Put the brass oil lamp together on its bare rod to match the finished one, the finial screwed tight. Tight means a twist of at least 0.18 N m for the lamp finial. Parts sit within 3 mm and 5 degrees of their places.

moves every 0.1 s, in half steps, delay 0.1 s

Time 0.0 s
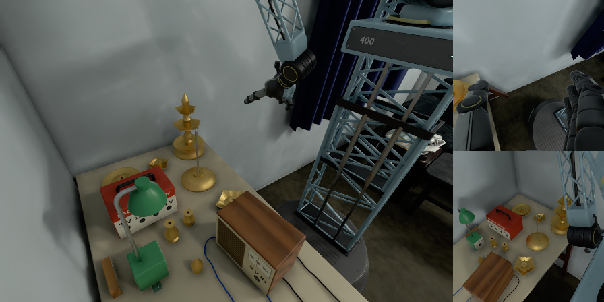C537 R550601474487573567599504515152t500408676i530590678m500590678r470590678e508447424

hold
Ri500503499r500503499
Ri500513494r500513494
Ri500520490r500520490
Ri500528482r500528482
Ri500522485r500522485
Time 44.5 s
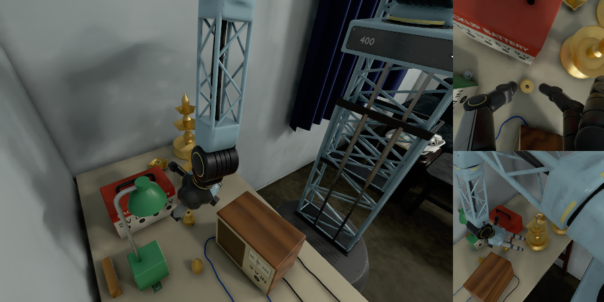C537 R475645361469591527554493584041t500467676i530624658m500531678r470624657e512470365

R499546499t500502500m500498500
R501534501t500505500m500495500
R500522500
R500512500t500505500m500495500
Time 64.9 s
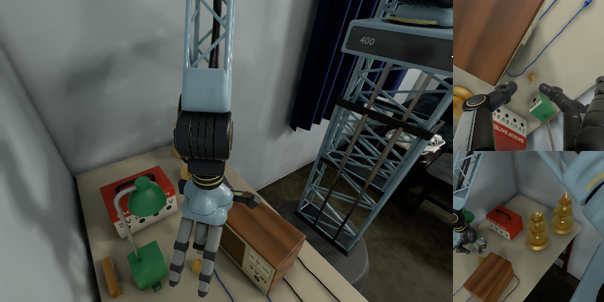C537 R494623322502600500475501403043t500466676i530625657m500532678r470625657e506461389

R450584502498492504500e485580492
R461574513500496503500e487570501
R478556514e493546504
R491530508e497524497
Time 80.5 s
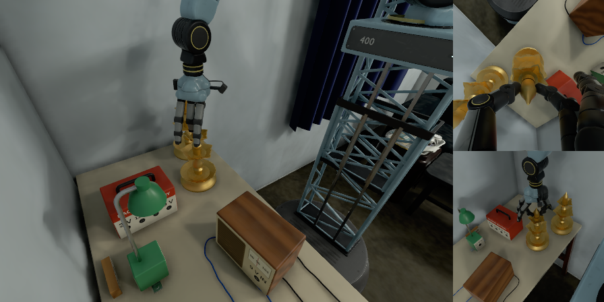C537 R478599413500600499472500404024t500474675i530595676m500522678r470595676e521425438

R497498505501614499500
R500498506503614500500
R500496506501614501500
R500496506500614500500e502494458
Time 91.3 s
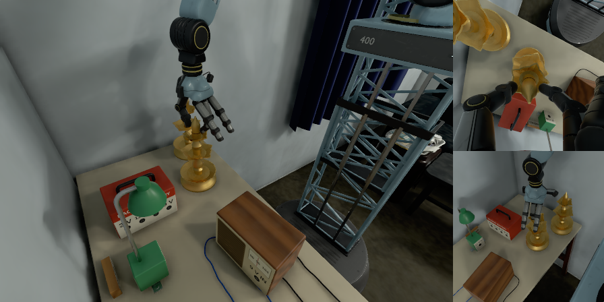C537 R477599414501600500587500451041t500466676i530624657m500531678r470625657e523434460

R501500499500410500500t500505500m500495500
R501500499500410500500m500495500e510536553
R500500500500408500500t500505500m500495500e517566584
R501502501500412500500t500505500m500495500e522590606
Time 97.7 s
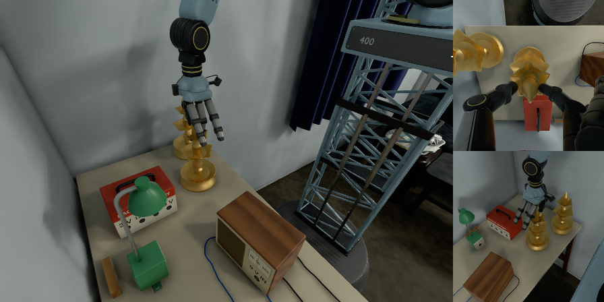C537 R477599414500600501567500425038t500468676i530625657m500529678r470625657e522433456

R500500500500408500500t500504500m500495500
R500500500500420500500t500504500m500501500
R500500500499454501500t500504500
Rt500504501
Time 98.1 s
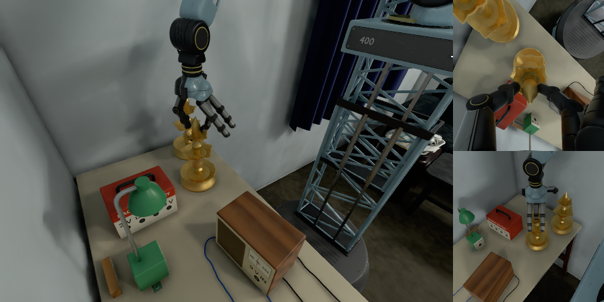C537 R477599414500600501598500478032t500473676i530625657m500528678r470625657e523437464

R500500500500500500500t500504500
Rt500504500
Rt500505500
R501500499500512500500t500501500m500499500
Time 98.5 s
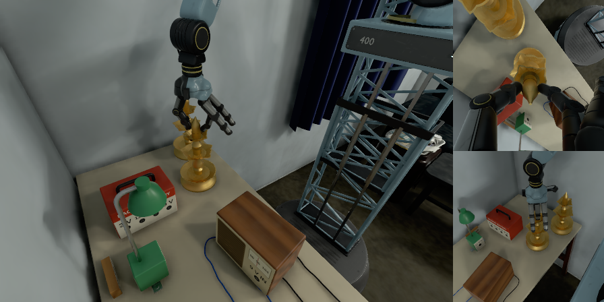C537 R477599414500600500598500480029t500476676i530625657m500529678r470625657e523437464

R504500499499544499500t500507498i500497503m500488497r500497502
R504500499499576499500t500515494i500493506m500476492r500494505
R503500500500592500500t500523490m500467486r500493506e495478459
R501498499500596500500i500492506r500492506
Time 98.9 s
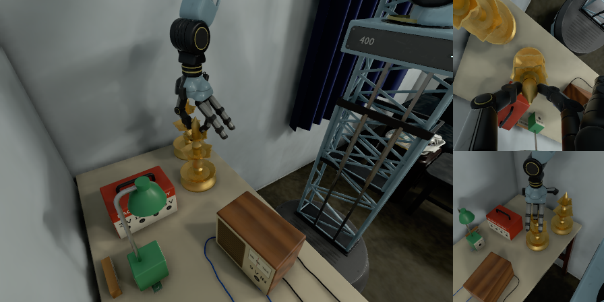C537 R477599414500600500588500452024t500477676i530623659m500525677r470622659e523435460

R501498499500598500500t500524490i500492506m500468486r500492506
R501498499500598500500i500492506r500492506
R500496497501600499500t500523490i500492505r500492505
R500496497500600500500i500492505r500492505e496482450
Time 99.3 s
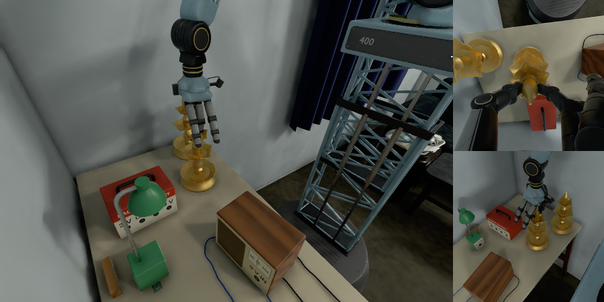C537 R477600414500600500526500403023t500478676i530612667m500524677r470612667e521429447

R499496499500600500500i500492505r500492505
R499496499500600500500i500492505r500492505
R497496497500600500500i500492504r500492505
R497496497500600500500
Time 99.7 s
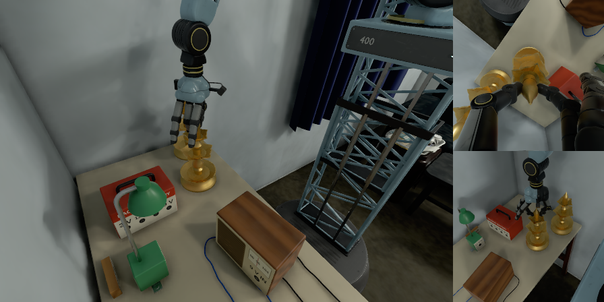C537 R478600414500600500454500411023t500478676i530602673m500524677r470602673e520426436

R496496498500598500500
R494496500500596500500i500496502r500499500
R494496500501580501500
R494496500501560501500
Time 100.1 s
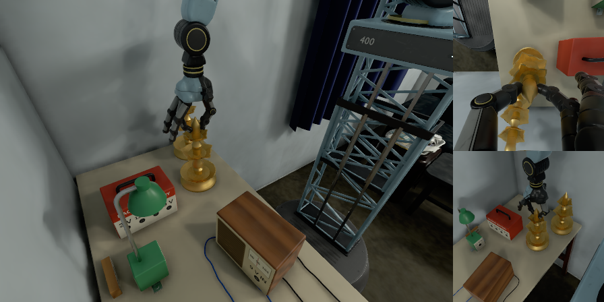C537 R478600414500600499407500463023t500478676i530597675m500524677r470598675e520424426

R494496500500550500500r500498501
R493496501500548500500
R494496503500546500500
R494496503500546500500
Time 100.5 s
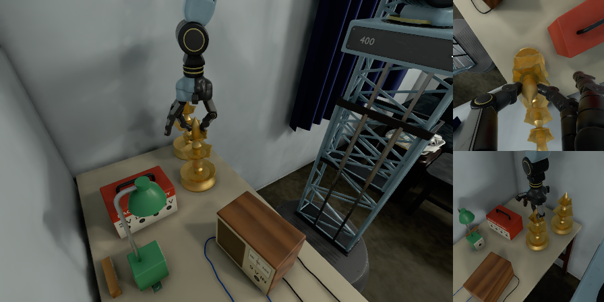C537 R478600414500600500400500496022t500478676i530595676m500524677r470597676e520423422

R494496503501546501500
R494496503501546501500
R494496503500546500500
R494496505500546500500
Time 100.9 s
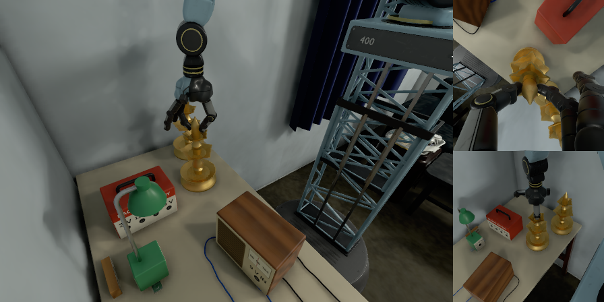C537 R478600413500600500405500530022t500478676i530595677m500524677r470596676e520423417

R496496504500546500500
R496496504500548500500
R496496504500548500500
R494496505501546501500
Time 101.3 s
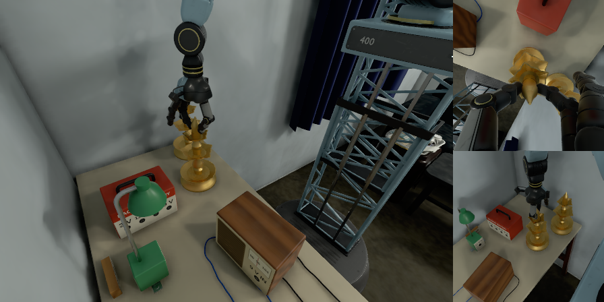C537 R478600413501600500423501564023t500478676i530595677m500524677r470596676e520423412

R496496504501546501500e501498486
R497496505500548500500
R497496505500548500500
R497496505500546500500
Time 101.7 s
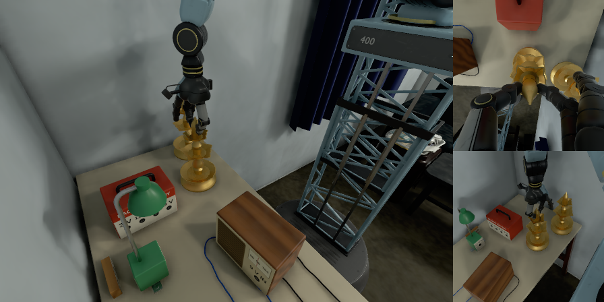C537 R478600413500600500446500584023t500478676i530595677m500524677r470596676e520423410

R498496504501546501500
R501496507501548501500
R503496506500548500500
R503496506500548500500
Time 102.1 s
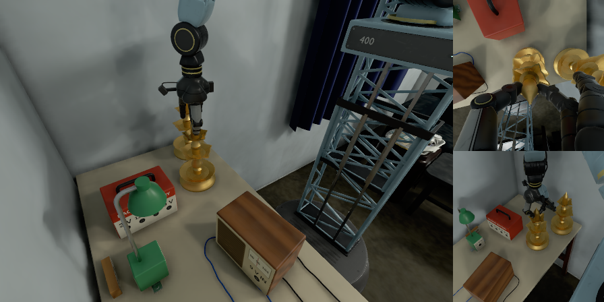C537 R477600413500600500477500597023t500478676i530595677m500524677r470596676e520424405

R504496504500548500500
R504496502500546500500
R504496502500536500500
R506496500500524500500
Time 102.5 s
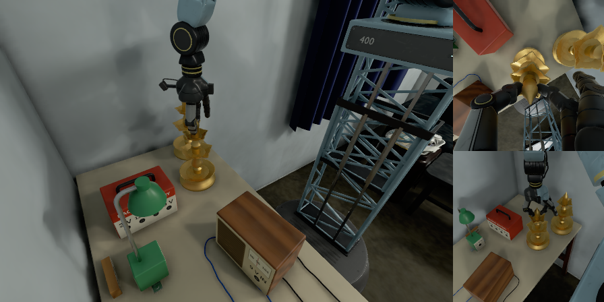C537 R477600414500600500515500599023t500478676i530595677m500524677r470596676e520424401

R501500501500490500500
hold
R501498501
hold
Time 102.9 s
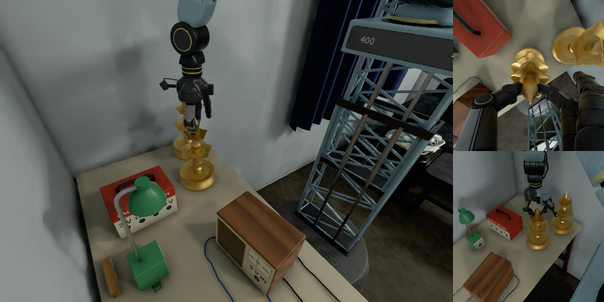C537 R477600414499600500513500599022t500478675i530595677m500524677r470596676e520424401

hold
Rt500513495m500481493
R500496500t500501500m500498500
Rt500499500m500501500
R500490500
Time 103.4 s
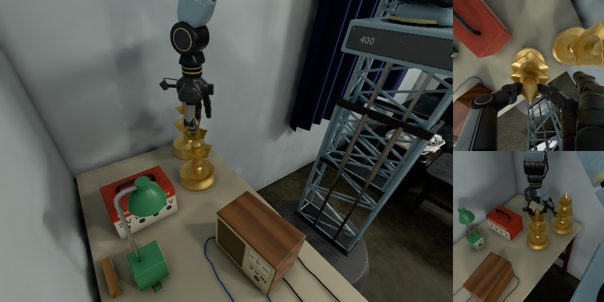C537 R477600414500600500513500599024t500478676i530595677m500525678r470596676e520424401

R503462500t500500499m500500499
R506430500t500500499m500500499
R515410502t500497499m500502499
R527410503t500490500i500515492m500507500r500514492
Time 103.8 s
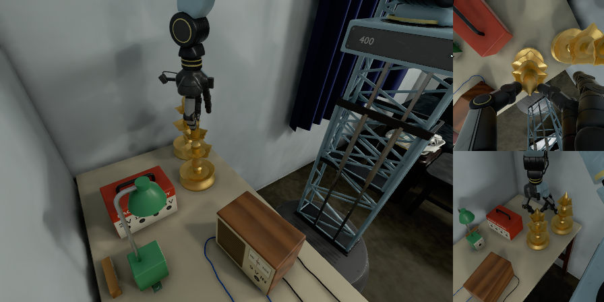C537 R477590414499600500513500599027t500476675i530595677m500527677r470596676e527414400

R542422502t500487501i500519489m500510501r500520488
R558432505i500519489r500522486
R571448504t500493500i500516489m500504501r500516489
R573462504500500497500i500512491m500501500r500510492
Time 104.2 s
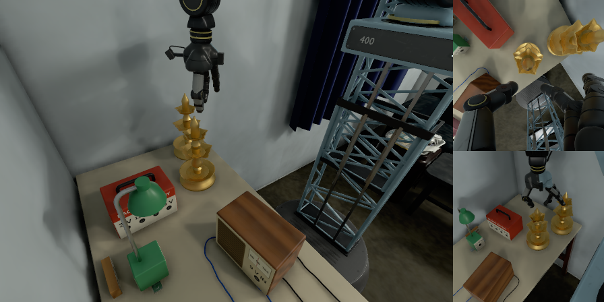C537 R487574415499600500513500599048t500465676i530614666m500536678r470616664e540400400

R559480503m500499500r500506495
R542490502i500504496m500499500
R523496501i500503497r500502498
Ri500503497
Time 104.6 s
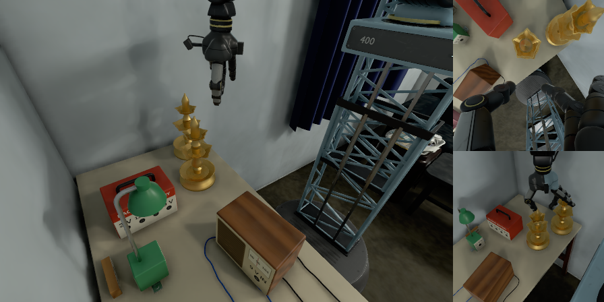C537 R498570415499600500513500599050t500462676i530622659m500536678r470624658e545396400

R500500500i500505496
Rr500503497
Ri500503497
hold
